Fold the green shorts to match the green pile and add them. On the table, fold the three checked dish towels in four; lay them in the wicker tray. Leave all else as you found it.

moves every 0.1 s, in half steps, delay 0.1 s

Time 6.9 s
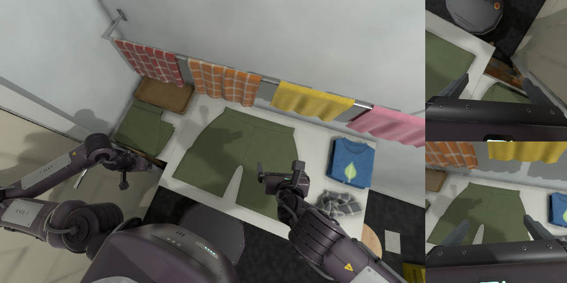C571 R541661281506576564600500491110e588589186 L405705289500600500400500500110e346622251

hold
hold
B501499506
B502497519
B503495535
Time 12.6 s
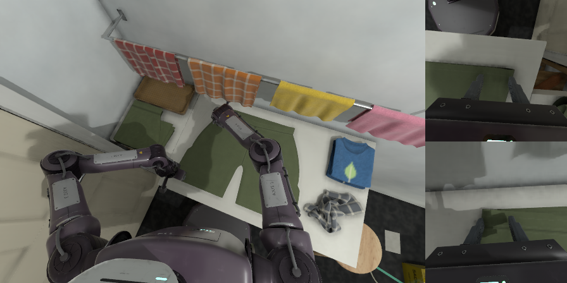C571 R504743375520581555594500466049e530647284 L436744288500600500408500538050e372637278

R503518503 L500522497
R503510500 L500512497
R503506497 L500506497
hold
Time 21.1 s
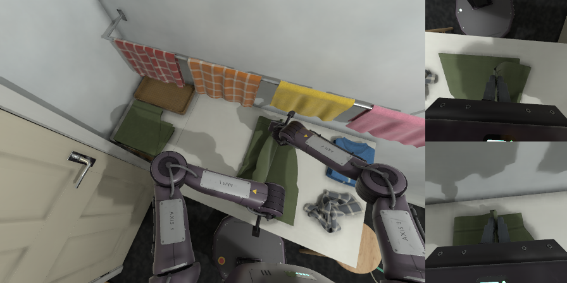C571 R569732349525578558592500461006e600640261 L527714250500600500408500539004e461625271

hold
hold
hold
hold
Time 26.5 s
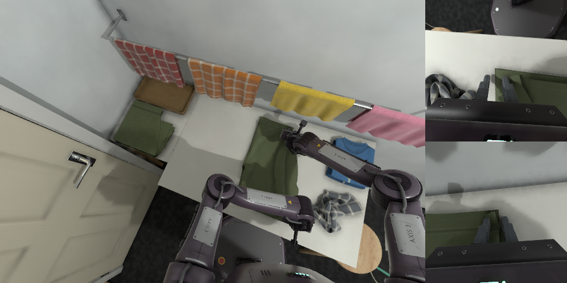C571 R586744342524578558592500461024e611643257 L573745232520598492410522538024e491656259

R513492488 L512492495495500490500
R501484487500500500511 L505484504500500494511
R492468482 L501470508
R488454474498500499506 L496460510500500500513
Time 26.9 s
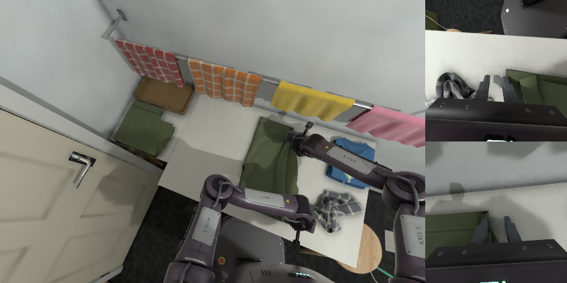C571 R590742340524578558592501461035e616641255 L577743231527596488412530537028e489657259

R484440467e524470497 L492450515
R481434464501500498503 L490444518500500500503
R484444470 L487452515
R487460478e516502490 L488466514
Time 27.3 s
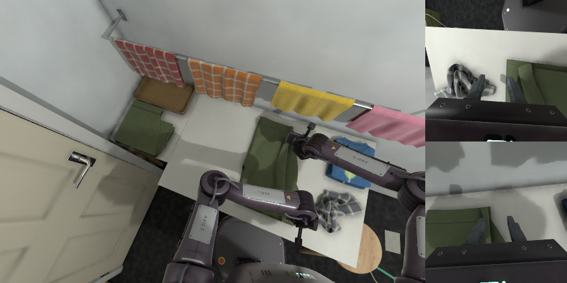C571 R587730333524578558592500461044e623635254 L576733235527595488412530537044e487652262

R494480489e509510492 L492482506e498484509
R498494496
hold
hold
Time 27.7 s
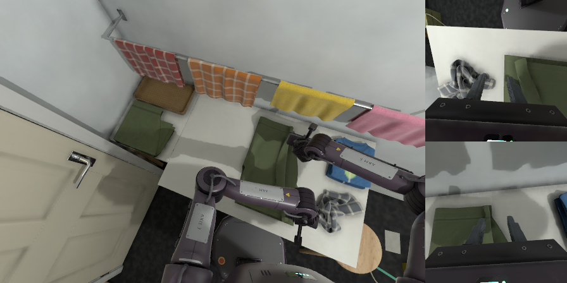C571 R585725331525578558592500461044e626635252 L575728237527596488412530537044e486649264

hold
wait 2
R496498499
hold
hold
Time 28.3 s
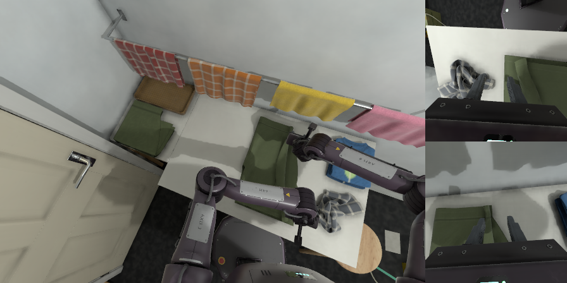C571 R585725331525578558592500461044e625635252 L575728236527596488412530537044e486649264

hold
R497496497497496500500 L483494507503506503500
R494494498494490500500 L466490515506514505500
R490492499493484502500 L451486526506520508500
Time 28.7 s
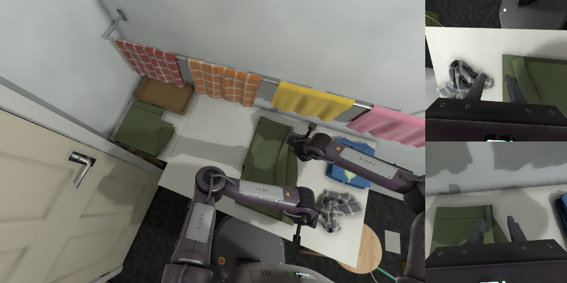C571 R585725331523579557593499463044e625635252 L572728238525596489413528541044e485649264

R487492499490482502503 L442484529508524509503
R487492497490480502500 L440484532508526509500
R488494495490480502500 L439486534509528511500
R487496494490480502500 L440486535509528511500e477458514
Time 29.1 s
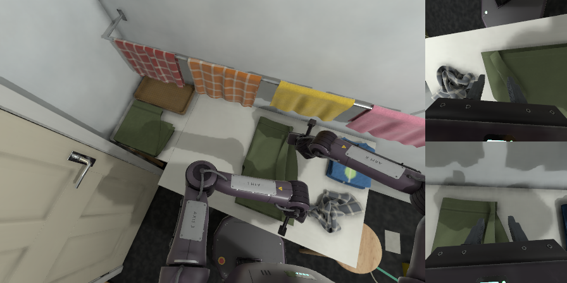C571 R582724331514583554597499477047e628632251 L560724245517598491421519558044e479643267

R486496495490480502500 L441486534508526512503e483442517
R485496492490480502500 L441488534508526512500e483444514
R487496491489480501500 L442490537509526511500e479458508
R484498491489480501503 L443492538509526511500e478458507
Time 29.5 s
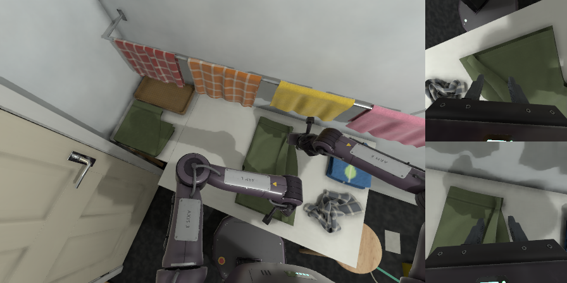C571 R580724330505587549600499492047e629630251 L548722253507600495433509574048e475632271

R484498491490480502500 L444492536508526509503e485452505
R484500488490478499500 L446494538505526507500e476458503
R483500486489476498505 L445496539505526504500e463470500
R477502477487476497500 L443496544502526501500e457476497
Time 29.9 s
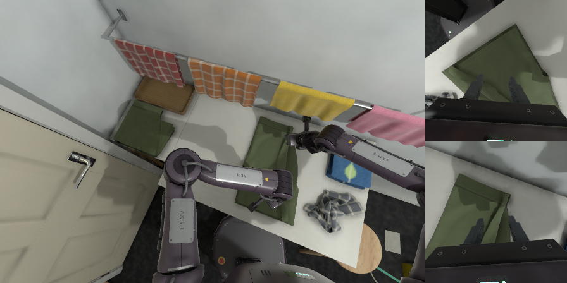C571 R576724328497591542600499509052e628629251 L536721262500600499449501586051e470623272

R473502474488474495500 L444496546500526500503
R471504467488472495500 L443496551500526500500
R471504464488474495503e481490513 L447496552500526500500
R469506460488474495500 L448498553500528500500
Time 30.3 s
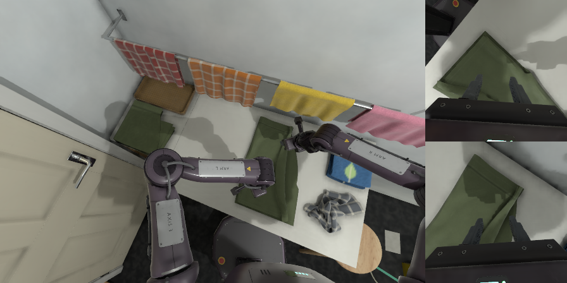C571 R571725322492594532596498529055e627628253 L523720273500600499468501595054e459618271

R469508457488474495500 L453498554500528500503
R467508455488474495500 L455496554502526501500
R467508455488474495504 L462496549501526498500
R469510454488474495500 L466498545501526498500
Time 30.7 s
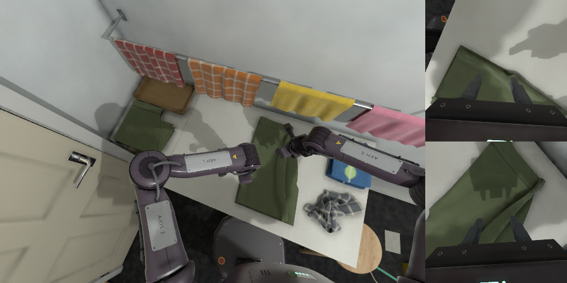C571 R564727313490597522588498548059e623626255 L513720286500600499488500599057e452614269

R470510455488474495500 L473498540502526501503
R470510458490472496500 L483498535502526501500
R475510459491472495500e471494515 L491498532500524500500
R473510458492472493500e468496515 L495498533500520500500
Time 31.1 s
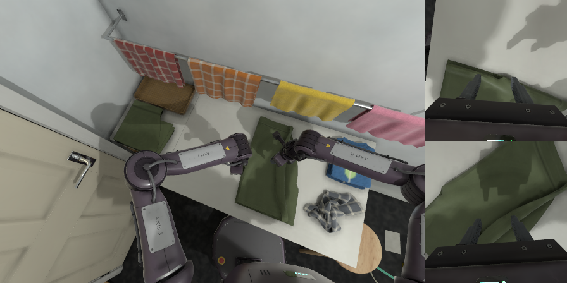C571 R557730303490599512575500566059e619627257 L508720295500600500509500600060e450612268

R472510457494472492500e467502514 L496498531500518500500
R470514452494472492500 L498498530500520500500
R471518454495472493500 L500498527500520500500
R476522461495472493500 L502500525501518498500
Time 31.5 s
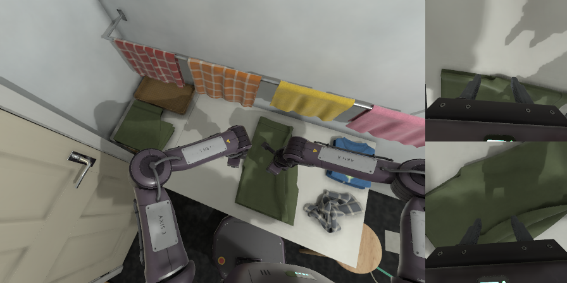C571 R551733294494600505559499580059e613626260 L508719302500600499524501597060e453611269

R481524467495474493500 L503500521503518500500
R487528475495476493500 L501498511502518501500e520494504
R496534483495478493500 L500498506500514500500e516494503
R504538490497486497500 L500498503500508500500
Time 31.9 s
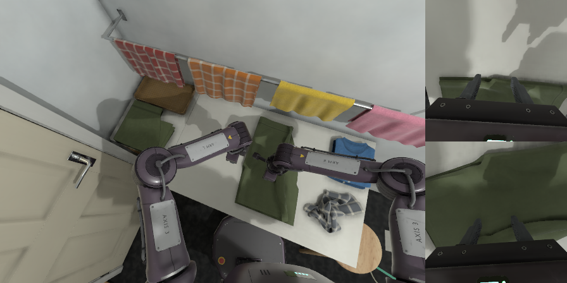C571 R547738288498600501544500590059e606629262 L508720306500600500536500593060e456610269

R508538494
R507522495
hold
R501498498
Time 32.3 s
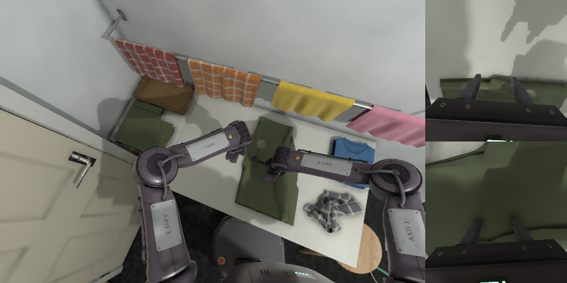C571 R548745287500600500539500592059e604633262 L508720307500600500539500592060e457610270

hold
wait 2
R503498500 L503498497
hold
hold
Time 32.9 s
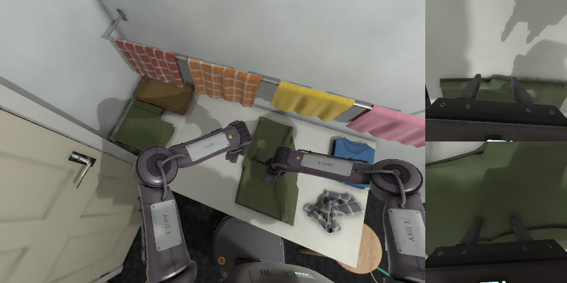C571 R548745287500600500539500592059e604633262 L508719307500600500539500592060e457610270

hold
R514502491
R527502484
R538502478e525490495
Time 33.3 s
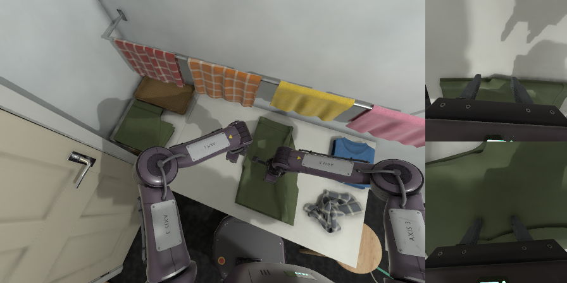C571 R549745287500600500539500592059e605633262 L508719307500600500539500592060e457610270

R546500474e533488492
R552500471
R557498468
R560498468
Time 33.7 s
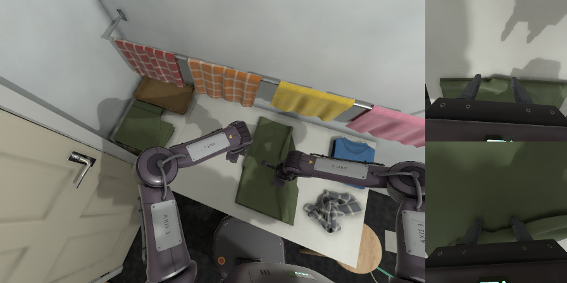C571 R559746282500600500539500592059e614630259 L508719307500600500539500592060e457610270

R562500469
R559500469e555504468
R558498471e552506465
R553498472e543500469 L500498497
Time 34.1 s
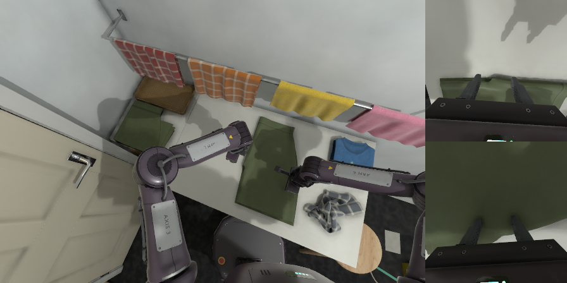C571 R572746275499600500539500592059e627629253 L508719307500600500539500592060e457610270

R547498477
R536498483
R526498491
R517490496
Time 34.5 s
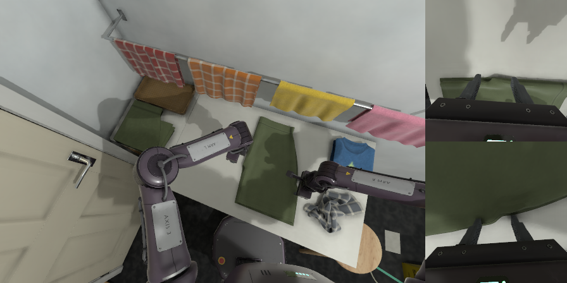C571 R583746270499600500539500592059e636629246 L509719307500600500539500592060e457610270

R509478502
R503460505
R502446507
R495448509
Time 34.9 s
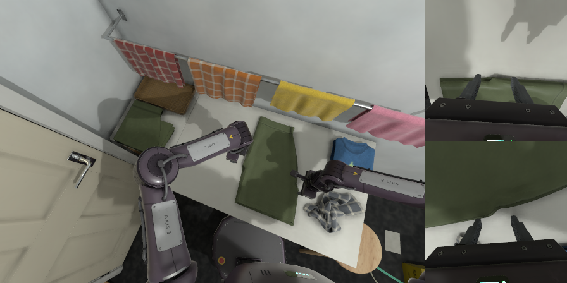C571 R586741271499600500539500592059e638626244 L508719307500600500539500592060e457610270

R485454514
R474460520
R465466522e469482529
R467474519e472486526
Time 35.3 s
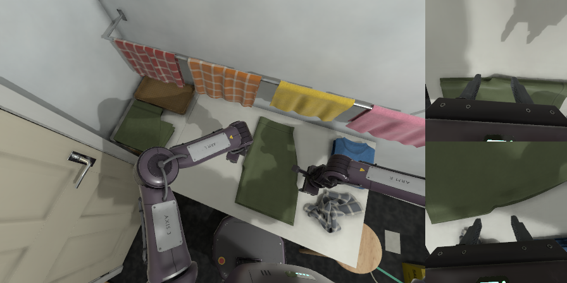C571 R583731274499600500539500592059e638621244 L509719307500600500539500592060e457610270

R475482513
R486492504
R496496499
hold
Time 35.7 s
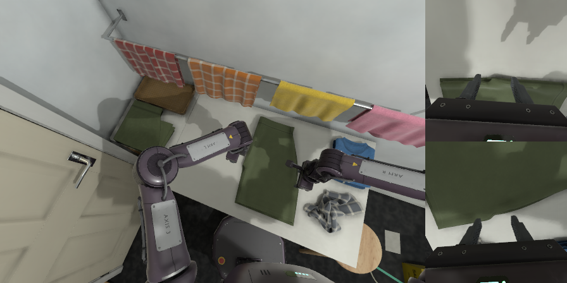C571 R577727278500600500539500592059e634619248 L508720307500600500539500592060e457610270

hold
R496502502 L514504493
R492504503500500500504 L529510488500500500503
R488508505 L539518483
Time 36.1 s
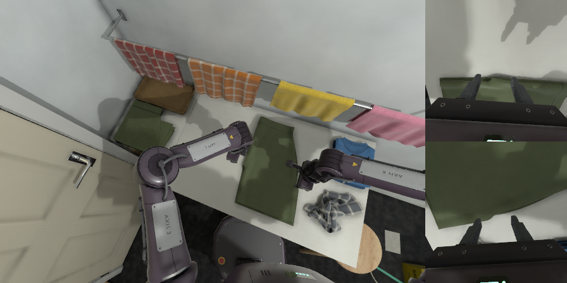C571 R577727278500600500539500592059e634619248 L510720306500600500539500592060e458610270

R488512505501500498506 L546524481500500500505
R489516506 L546526481
R489518506500500500507 L543528482501500498506
R490520505 L537530485
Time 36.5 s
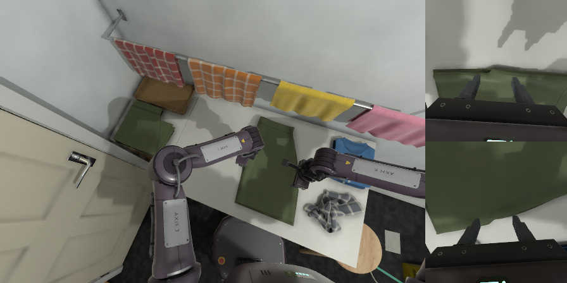C571 R575730279500600500539500592065e631621251 L519725303500600499539501592065e465615271

R490522502 L532532485
R493524502 L527534487
R494526500500500500504 L523534488500500500504
R494526500 L519536490
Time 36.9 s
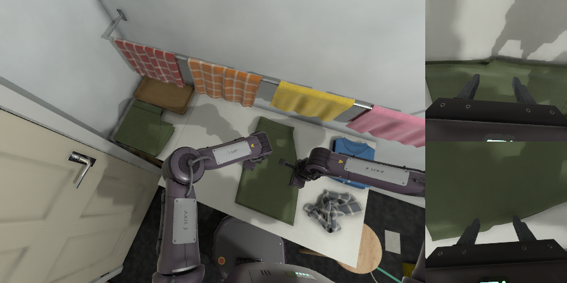C571 R573735281500600500539500592066e628625252 L527732300500600500539500592066e472621272

R497528500 L515538492e531526498
R498534499 L509542492
R498536499e482518508 L507544492
R498530496 L504536495
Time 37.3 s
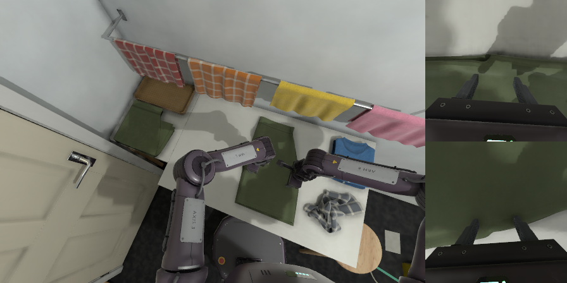C571 R573742281500600500539500592070e626629253 L531741299500600500539500592070e478627271

R498520499 L500524497
L500510497
R498502499
hold
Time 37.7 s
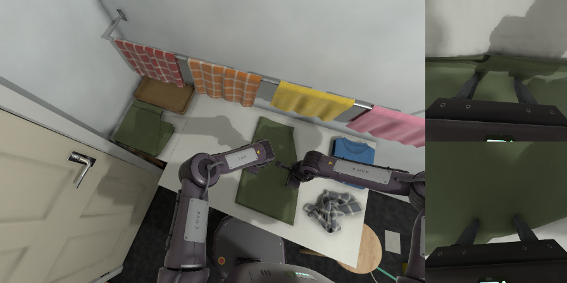C571 R573747281500600500539500592070e624631254 L531747298500600500539500592070e480631271

hold
R498504499 L498504499
R498504499500500500490 L500506497500500500490
hold
hold
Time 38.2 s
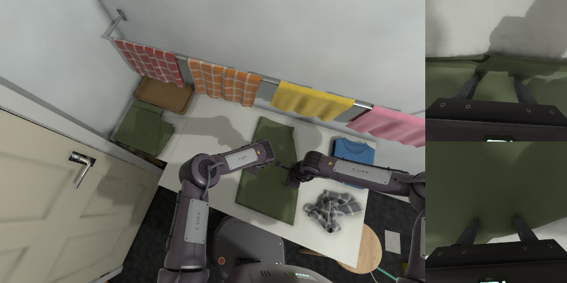C571 R573747281500600500539500592070e624631254 L532747298500600500539500592070e480631271

hold
hold
hold
R498504496500500500490 L497504497500500500490
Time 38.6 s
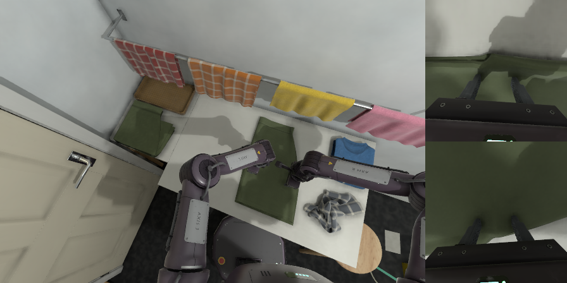C571 R573747281500600500539500592061e624631254 L532747299500600500539500592061e480631271

L497504497500500500490
hold
hold
R500504497500500500490 L495506496498502499490
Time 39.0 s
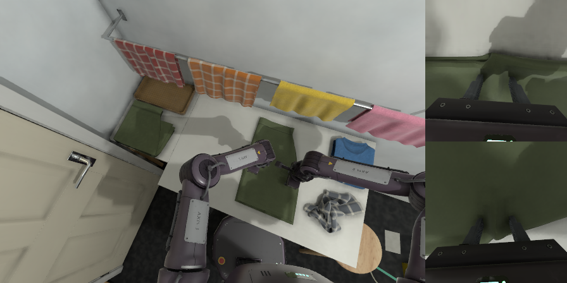C571 R573747281500600500539500592052e624631254 L532747299500600500539500592052e480631271

R500504497500500500490 L495506496500502500490
R500504497500500500490 L495504496499500502490
R500504497500500500490 L497504497499500502490
R500506497500500500490 L497506497500500500490
